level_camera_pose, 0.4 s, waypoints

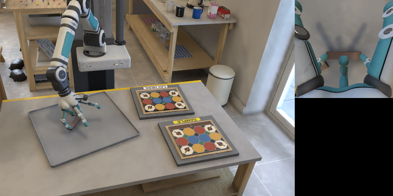R -287 920 1089, 33 94 -10, -90 28 -35, 116, tips 0 -119 127, 111 -36 130, 35 48 147, 12 -17 93, -57 -19 147. Base. Camera 969, 4 58 82, 100 -6 0
R428730522533594490410528465116t500500500i500500500m500500500r500500500l500500500 B500500500

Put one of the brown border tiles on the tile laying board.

R457722544534594505434528430101m487489498l514509498
